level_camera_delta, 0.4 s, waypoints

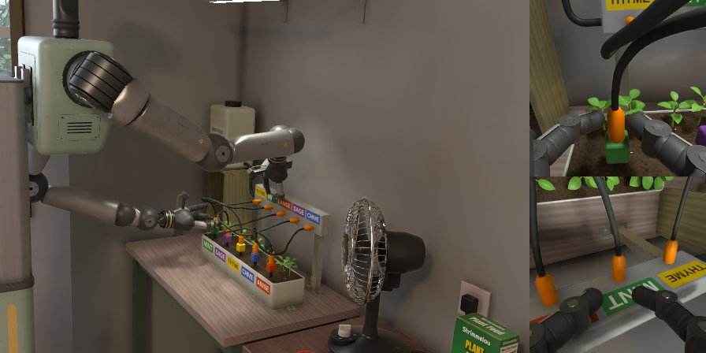R 47 497 1920, -6 87 48, -50 -44 74, 23, tips 0 -21 144, 23 93 137, 0 19 146, -23 95 136. L -143 609 1962, 87 12 48, 47 12 -87, 18, tips 0 17 144, 23 -82 144, 0 -18 145, -23 -79 145. Base. Camera 751, 1 22 97, 100 -5 0

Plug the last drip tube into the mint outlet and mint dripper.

R498485497491528483502t500500501i500510493m500501500r500507494 L493501497500500500507t500505501i500485489m500498502r500478486
